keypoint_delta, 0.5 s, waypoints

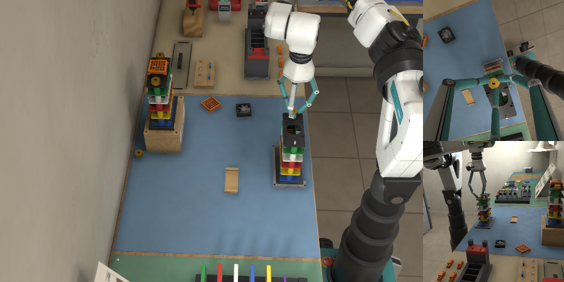R 211 1088 1046, 0 100 0, 62 0 -78, 18, tips 0 -16 198, 16 6 199, -8 11 198. Base. Camera 1283, -2 76 65, 100 2 0

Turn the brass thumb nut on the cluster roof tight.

R498499500503501517499501483t501526489i458491481m518463483 B500500500
